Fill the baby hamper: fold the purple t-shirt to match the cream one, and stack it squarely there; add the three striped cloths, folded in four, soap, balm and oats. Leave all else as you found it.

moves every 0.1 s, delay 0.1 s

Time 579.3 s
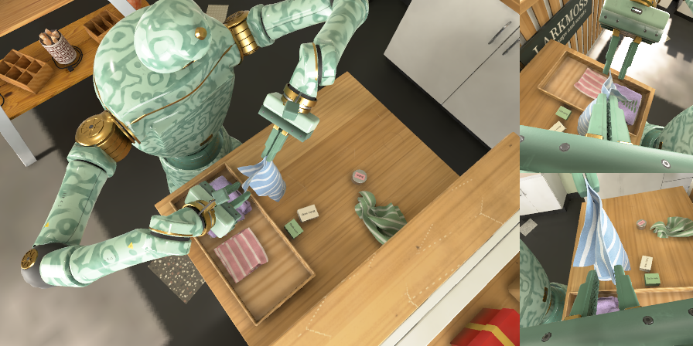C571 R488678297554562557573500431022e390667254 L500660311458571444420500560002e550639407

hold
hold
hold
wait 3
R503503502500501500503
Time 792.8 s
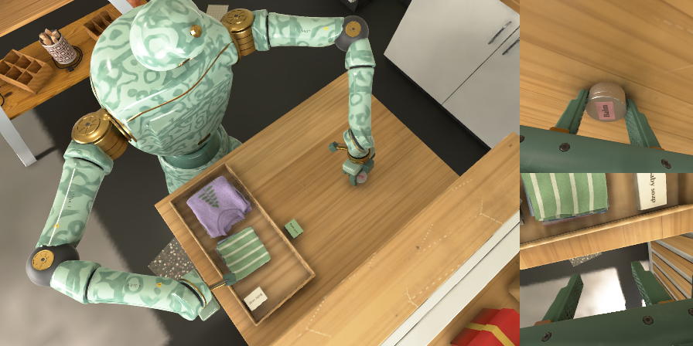C571 R461733239500600500562500422066e390670255 L582756332526594477567500574049e559671409

L499485499
L499479498
L496477497
L489477487499502500500
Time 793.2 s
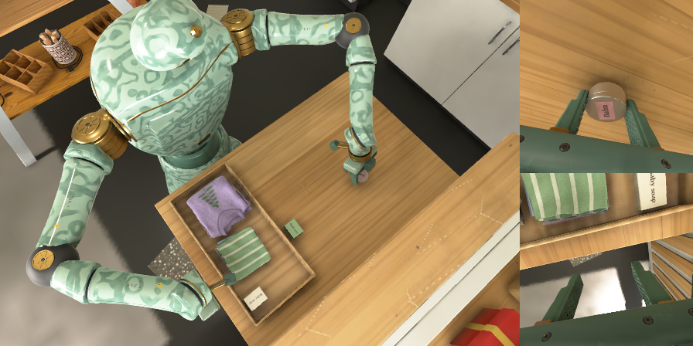C571 R461733239500600500562500422066e390670255 L582751331526594477567500574049e559668410

L481478476500504500500
L477480468500504500500
L478484469500504500500
L486491481
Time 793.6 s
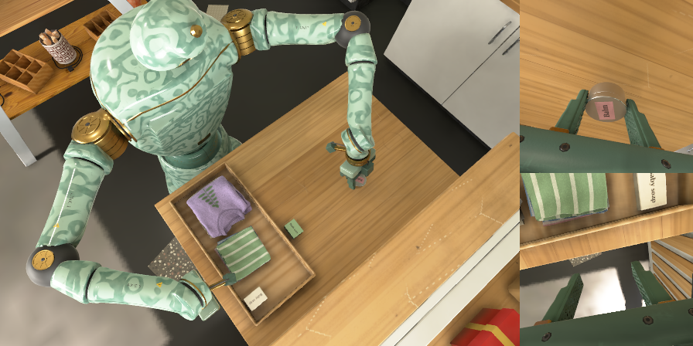C571 R461733239500600500562500422066e390670255 L575742322524594476570500571049e558664404

L495496493
hold
hold
hold
